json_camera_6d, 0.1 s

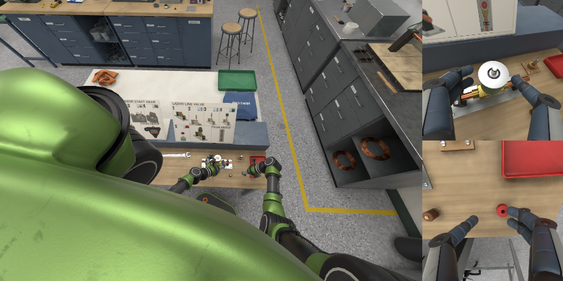R 273 241 988, 0 45 89, 100 -1 1, 50, tips 0 -34 146, 12 33 147, -12 33 147. L 43 130 969, 31 -42 86, 92 34 -17, 66, tips 0 42 145, 12 -41 147, -12 -41 147. Base. Head 29 63. Camera 1818, 0 -45 -89
{"right": {"position": [0.273, 0.241, 0.988], "rotation": [-0.008, -0.891, 0.453, 1.000, -0.006, 0.006], "gripper": 0.050, "thumb": [0.000, -0.034, 0.146], "index": [0.012, 0.033, 0.147], "middle": [-0.012, 0.033, 0.147]}, "left": {"position": [0.043, 0.130, 0.969], "rotation": [0.220, -0.844, -0.489, 0.925, 0.340, -0.170], "gripper": 0.066, "thumb": [0.000, 0.042, 0.145], "index": [0.012, -0.041, 0.147], "middle": [-0.012, -0.041, 0.147]}, "base": [0.000, 0.000, 0.000], "head": [0.497, 1.101]}

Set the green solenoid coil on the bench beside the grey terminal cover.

{"right": {"position": [0.273, 0.241, 0.988], "rotation": [-0.008, -0.891, 0.453, 1.000, -0.005, 0.006], "gripper": 0.050, "thumb": [0.000, -0.034, 0.146], "index": [0.012, 0.033, 0.147], "middle": [-0.012, 0.033, 0.147]}, "left": {"position": [0.043, 0.130, 0.969], "rotation": [0.220, -0.844, -0.490, 0.925, 0.340, -0.170], "gripper": 0.056, "thumb": [0.000, 0.034, 0.145], "index": [0.012, -0.033, 0.147], "middle": [-0.012, -0.033, 0.147]}, "base": [0.000, 0.000, 0.000], "head": [0.497, 1.101]}
